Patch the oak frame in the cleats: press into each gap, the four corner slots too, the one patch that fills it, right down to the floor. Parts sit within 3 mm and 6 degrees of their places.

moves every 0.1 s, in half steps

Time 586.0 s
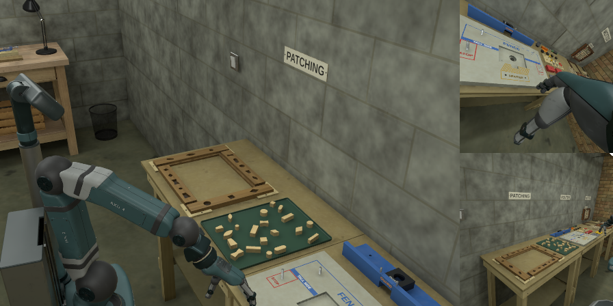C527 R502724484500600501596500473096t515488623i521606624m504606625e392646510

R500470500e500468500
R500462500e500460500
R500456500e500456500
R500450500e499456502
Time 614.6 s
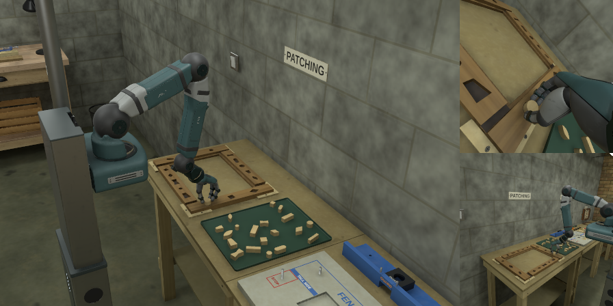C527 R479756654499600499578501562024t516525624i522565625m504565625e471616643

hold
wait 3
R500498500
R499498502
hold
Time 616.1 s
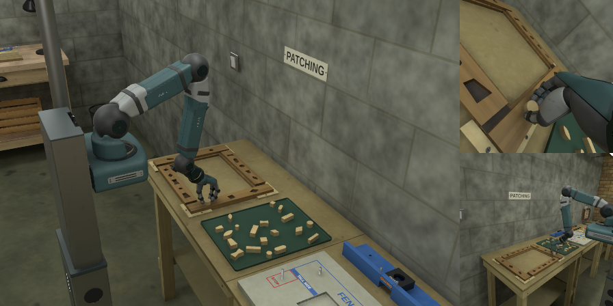C527 R479756654499600499578501562024t516525624i522565625m504565625e472616643

hold
hold
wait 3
Rt500503500i500498500m500499500
Rt500501500i500500501m500499500
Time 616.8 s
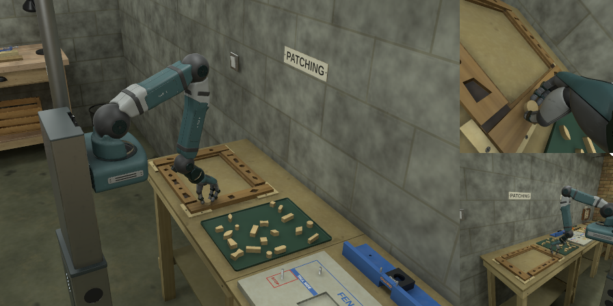C527 R479757654499600499578501562025t516525625i522565626m504565625e472617643

Rt500498500i500502500m500502500
Rt500496500i500504500m500505500
Rt500492500i500510499m500510500
Rt500494500
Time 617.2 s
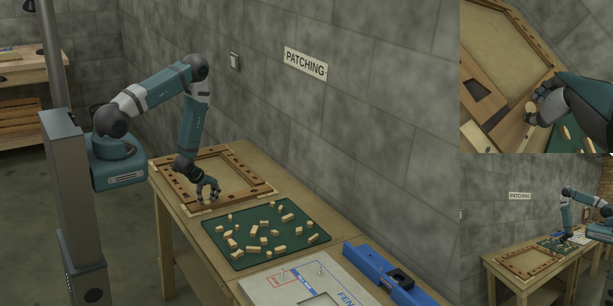C527 R479757654499600499578501562037t516520625i522572626m504572625e472617643

Rt500497500
Ri499502500
hold
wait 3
R500496500
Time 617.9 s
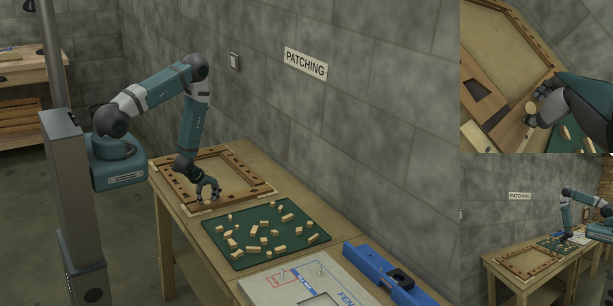C527 R479757654499600499578501562042t515518625i521575625m504575626e472617643

R500490500
R502484501
R507482505
R519484511501500498500
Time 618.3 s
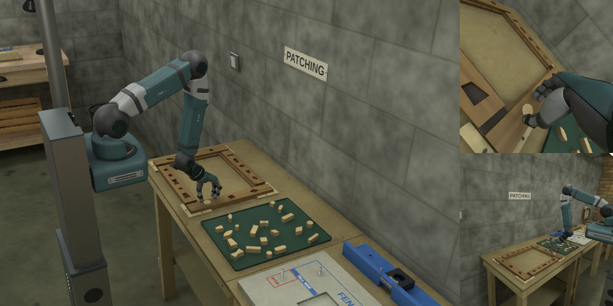C527 R480754654499600499578501562042t515518625i521575625m504575626e471614642

R531492519
R531502519501500498500
R516510511
R503514502
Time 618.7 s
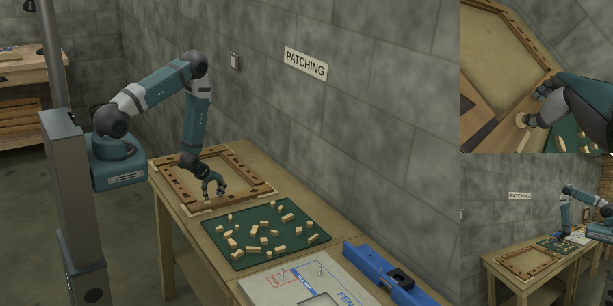C527 R485754657500600499579500562042t515518625i521575625m504575626e471613642

R500516500
R500512500
R500506500
hold
Rt500501500
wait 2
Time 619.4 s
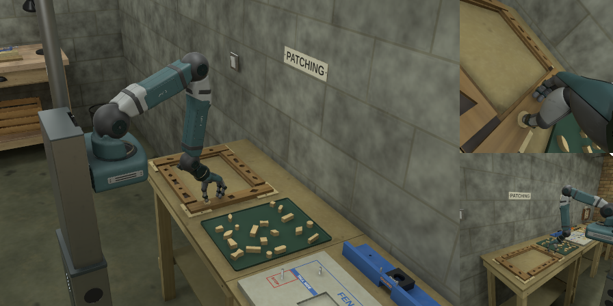C527 R484756657500600499579501562042t515518624i521575625m504575626e472615643

R504486498501502498500t500503500i500499500m500499500
R511472498t500506499i500497499m500498499
R532466500501506498500i500496499
R553472501500508500500t500505500i500497500m500498500
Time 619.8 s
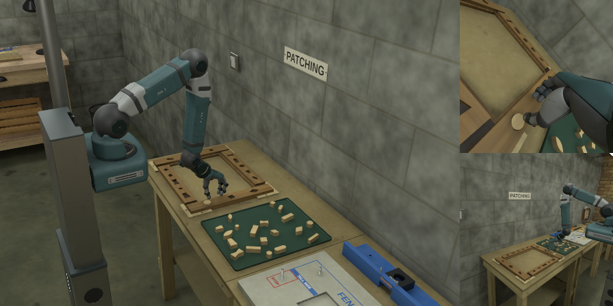C527 R486752657500600500579500561037t516522624i521574625m504574625e471611640

R577484498500512500500t500499500i500501500m500500501
R595494493500516500500t500503500i500499500m500499500
R603500489500516500500t499498500i500500501m500498500
R605500483500516500500
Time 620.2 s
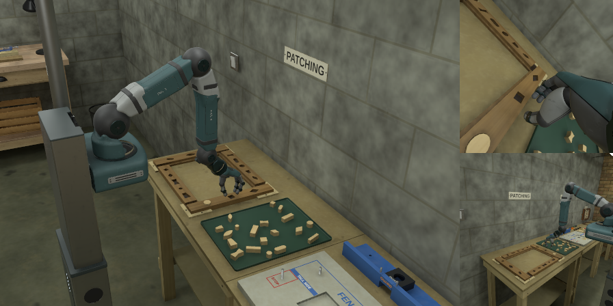C527 R505750657500600500585500552032t515525624i521572625m504573625e475609634

R606500477500516500500m500499500
R607498469500516500500
R607498465500516500500
R606500459501516498500
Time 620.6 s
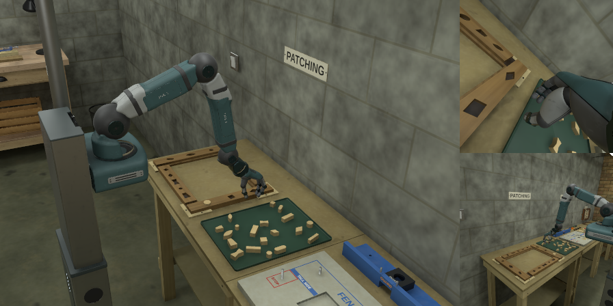C527 R527750652500600500591501542034t515523624i521572626m504572625e480612626

R605500454501516498500
R604498448501516498500
R603500443500516500500
R604500438500516500500
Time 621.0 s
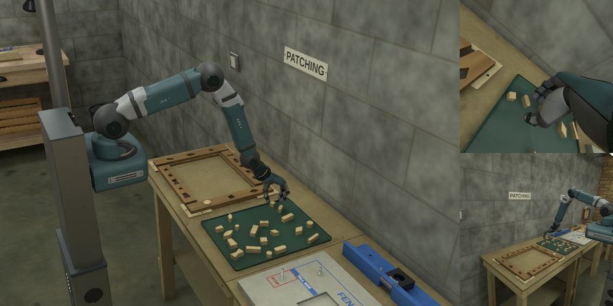C527 R548750642500600500595500531034t515523624i521572626m504572625e486618618

R603502433501516498500
R602502427501518498500
R594502424501516498500
R585502427498514499500
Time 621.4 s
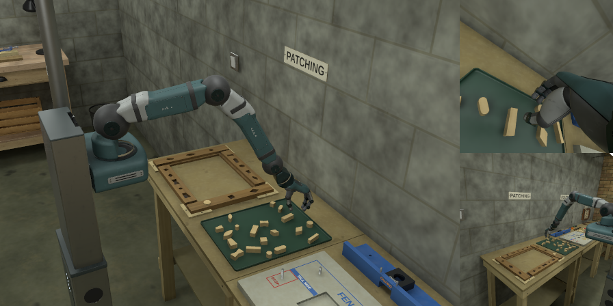C527 R569750628500600500598500519034t515523624i521572626m504572625e490626609

R564500442498510499500
R542500461500508497500
R519500479
R506500492
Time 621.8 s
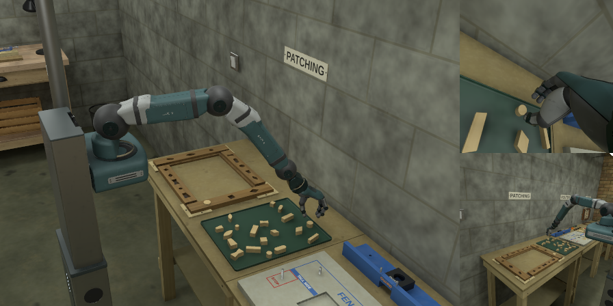C527 R579750620500600500599500513034t515523624i521572626m504572625e492632604

R500500497500500500500
hold
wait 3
R499504504
R498510510500498500500
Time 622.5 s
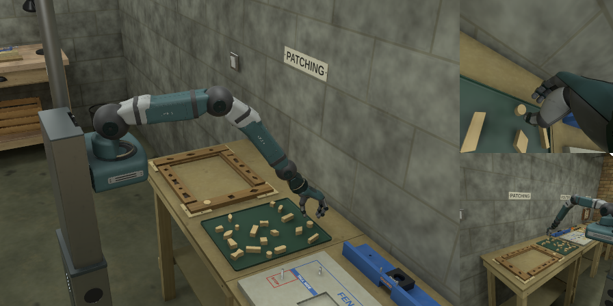C527 R579751620500600500599500513034t515523624i521572626m504572625e492632604

R498520510
R498528506
R499532502
R500532500
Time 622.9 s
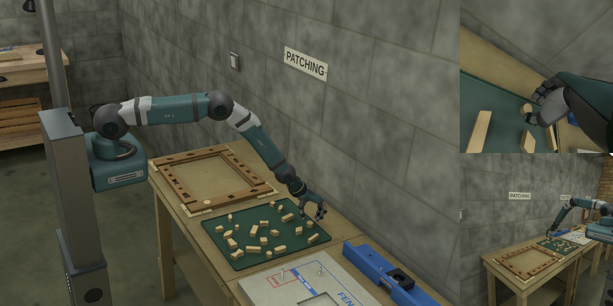C527 R578756621500600500599500514034t515523624i521572626m504572625e493637605

R502524501
R500516500
R500506500
hold
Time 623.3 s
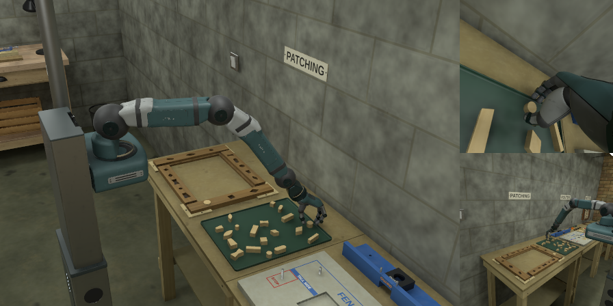C527 R579759621500600500599500514034t515523624i521572626m504572625e493640605

hold
Rt500504500i500493499m500495500
hold
Ri500494500m500495500
Rt500503500i500496500m500495500
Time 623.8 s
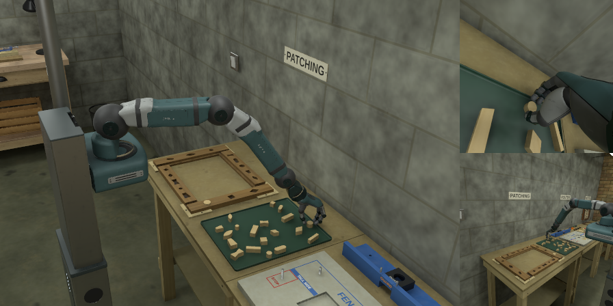C527 R578759621500600500599500514026t515526624i521566625m504567625e493640605

Rt500503500i500496500m500495500
Rt500503500i500495500m500495500
Rt500501500i500497500m500495500
Rt500499500i500501500m500495500
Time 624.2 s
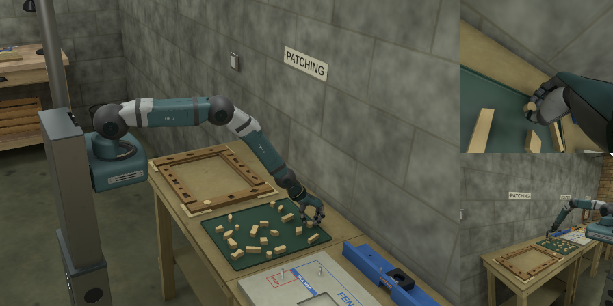C527 R578759621500600500599500514019t515527624i521562626m504562625e493640605

Rt500502500i500498500m500500499
Rt501507499i500495499m500500499
Rt500506499i500496499
Rm500499500
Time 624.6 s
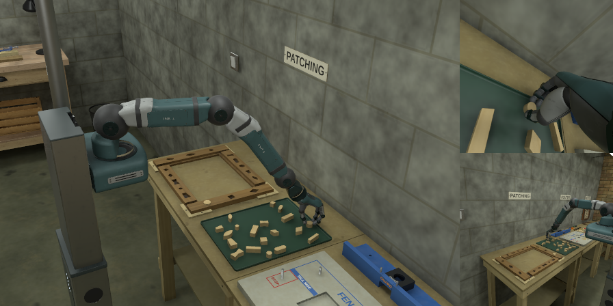C527 R578759621500600500599500514018t515528624i521561626m504561625e493640605

R500502500t500505499
hold
Ri500496499
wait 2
R500494500t501506499
R500484500m500498500
